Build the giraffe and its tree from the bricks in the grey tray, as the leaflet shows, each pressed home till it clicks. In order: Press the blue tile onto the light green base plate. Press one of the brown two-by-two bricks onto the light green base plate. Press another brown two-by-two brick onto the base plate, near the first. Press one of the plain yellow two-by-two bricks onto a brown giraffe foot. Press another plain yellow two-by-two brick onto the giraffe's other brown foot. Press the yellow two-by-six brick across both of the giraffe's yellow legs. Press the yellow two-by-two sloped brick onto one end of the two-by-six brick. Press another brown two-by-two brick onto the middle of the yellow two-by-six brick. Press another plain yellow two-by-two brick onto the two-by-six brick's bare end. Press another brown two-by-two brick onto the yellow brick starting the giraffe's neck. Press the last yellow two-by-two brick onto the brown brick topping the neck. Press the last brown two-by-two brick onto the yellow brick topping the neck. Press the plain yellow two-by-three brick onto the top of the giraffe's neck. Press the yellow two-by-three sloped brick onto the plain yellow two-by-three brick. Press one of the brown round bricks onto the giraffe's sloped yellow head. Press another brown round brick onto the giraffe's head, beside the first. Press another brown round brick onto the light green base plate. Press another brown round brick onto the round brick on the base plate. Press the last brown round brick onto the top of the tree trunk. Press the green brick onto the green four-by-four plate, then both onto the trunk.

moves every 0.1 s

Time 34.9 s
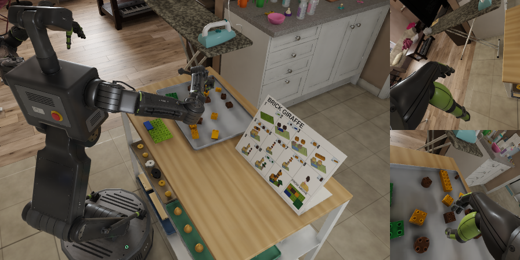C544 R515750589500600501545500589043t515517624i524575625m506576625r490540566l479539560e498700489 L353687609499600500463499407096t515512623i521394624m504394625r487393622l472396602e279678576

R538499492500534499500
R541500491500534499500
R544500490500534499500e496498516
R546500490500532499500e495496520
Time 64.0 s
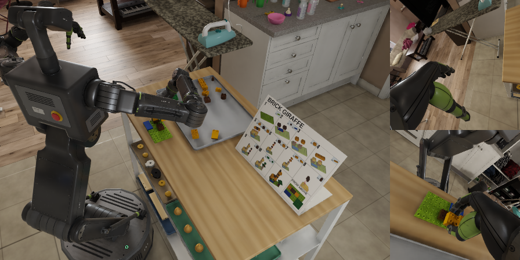C544 R461750539499600499409499459026t515526624i525566626m507567625r490543556l478541551e501697482 L353687609499600500463499407096t515512623i521394624m504394625r487393622l472396602e280678576

R489514490500493500500e498504502
R496509496t504527490i497485495e500500500
hold
hold
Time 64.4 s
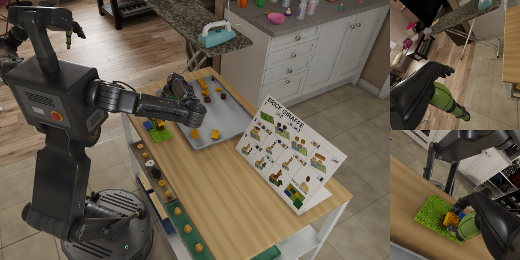C544 R458754536500600499412499453026t515526624i524566626m507567625r490543556l478541551e501698482 L353687609499600500463499407096t515512623i521394624m504394625r487393622l472396602e280678576

Rt504529490i498484495
hold
Rt504530489i498483494m499486494
hold
R500500499
hold
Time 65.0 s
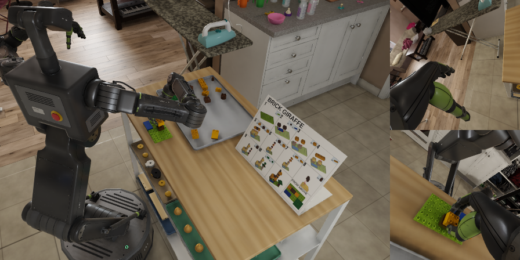C544 R458754536499600499412499453025t516525624i525566625m507566625r490543556l478541551e501698482 L353687609499600500463499407096t515512623i521394624m504394625r487393622l472396602e280678576

R500499499
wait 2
R499503499500502500500
R498506499500503501500
R498505499
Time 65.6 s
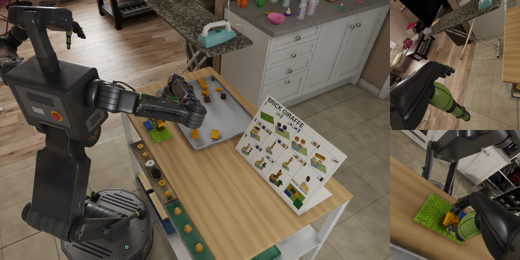C544 R458755536499600499411499455025t516525624i525566625m507566625r490543556l478541551e501699481 L353687609500600500463499407096t515512623i521394624m504394625r487393622l472396602e280678576

R499503499501501500500
R501501499501501502500
R502500499501501503500
R500501501498500501500
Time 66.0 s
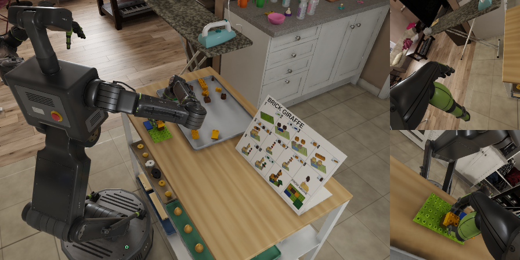C544 R458756536496600500410497456025t516525624i525566625m507566625r490543556l478541551e501699480 L353687609500600500463499407096t515512623i521394624m504394625r487393622l472396602e280678576

R498501502495499498500
R496500500498500495500
R497501497503501494500
R500501495506500499500
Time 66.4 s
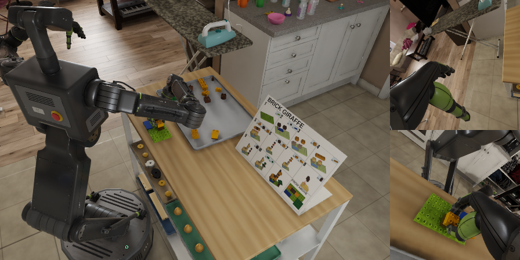C544 R457757536502600498410501456025t516525624i525565625m507566625r490543556l478541551e500699482 L353687609499600499463499407096t515512623i521394624m504394625r487393622l472396602e280678576

R503501495506499504500
R504501499500500506500
R503501502495501505500
R500501502497500501500
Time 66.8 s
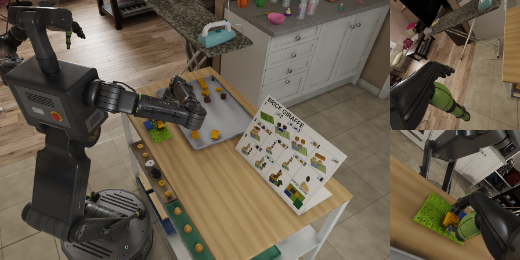C544 R458757536495600499410495457025t516525624i525566625m507566625r490543556l478541551e500699480 L353686608500600500463499407096t515512623i521394624m504394625r487393622l472396602e280678576

R498502500500499496500
R497503498i497484495m499487496
R498505498
R499508498
